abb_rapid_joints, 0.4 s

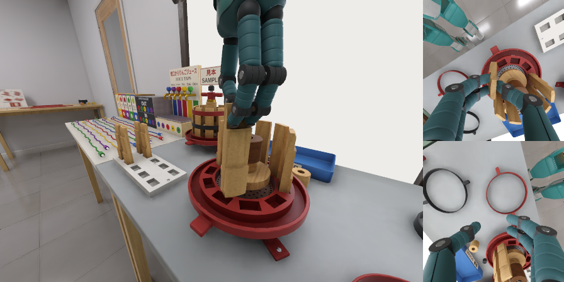R joints 100 63 -72 118 103 -90 -69, 386 -144 214, 0 0 -100, -82 57 0, 44, tips 0 -31 145, 12 30 146, -12 30 147. L joints 109 58 -79 117 -72 85 125, 369 94 225, -1 -1 -100, 73 68 -1, 4, tips 0 10 144, 12 -12 146, -12 -11 146. Torso joints 477. Base. Head 27 20. Camera 191 42 252, 84 43 -34, 45 -89 0
T_ROB_R: MoveAbsJ [99.8,63.5,-71.7,117.7,103.4,-90.1,-69.3], vmax, fine, tool0;
T_ROB_R: g_MoveTo 44.2;
T_ROB_R: Set_thumb [0.0,-31.0,145.3];
T_ROB_R: Set_index [11.5,30.2,146.3];
T_ROB_R: Set_middle [-11.5,30.5,146.8];
T_ROB_L: MoveAbsJ [109.5,57.5,-79.2,116.9,-71.5,84.7,125.0], vmax, fine, tool0;
T_ROB_L: g_MoveTo 4.4;
T_ROB_L: Set_thumb [0.0,10.1,144.4];
T_ROB_L: Set_index [11.5,-11.6,146.3];
T_ROB_L: Set_middle [-11.5,-11.3,146.1];
Set_torso [477.3];
Set_base [0.0,0.0,0.0];
Set_head [26.9,19.8];

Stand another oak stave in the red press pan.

T_ROB_R: MoveAbsJ [99.8,63.5,-71.6,117.8,103.4,-90.0,-69.1], vmax, fine, tool0;
T_ROB_R: g_MoveTo 45.0;
T_ROB_R: Set_thumb [0.0,-31.6,145.1];
T_ROB_R: Set_index [11.5,31.1,146.4];
T_ROB_R: Set_middle [-11.5,30.7,147.0];
T_ROB_L: MoveAbsJ [109.5,45.9,-81.8,102.3,-73.7,83.0,135.1], vmax, fine, tool0;
T_ROB_L: g_MoveTo 0.0;
T_ROB_L: Set_thumb [0.0,-19.6,125.8];
T_ROB_L: Set_index [11.5,14.3,132.3];
T_ROB_L: Set_middle [-11.5,13.6,133.1];
Set_base [-0.2,-0.2,0.0];
